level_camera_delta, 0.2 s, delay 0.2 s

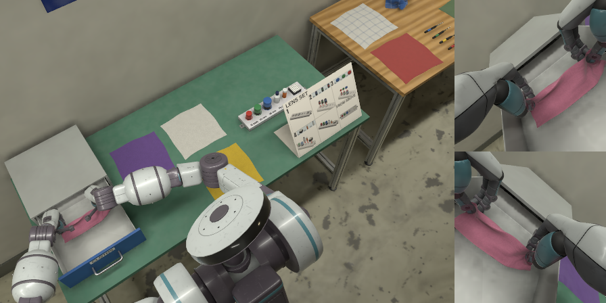R -639 1670 789, -1 100 3, -70 -3 72, 0, tips 21 50 151, 29 67 154, 6 66 153. L -791 1671 685, -2 100 4, 43 4 -90, 0, tips 21 -51 151, 29 -68 154, 5 -65 152. Base. Camera 1742, -4 85 53, 100 5 0

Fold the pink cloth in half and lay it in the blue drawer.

R489505516503500503500t503520492i500486495m500495498 L489505516502500503500t503480492i500514494m500503498 B500500500
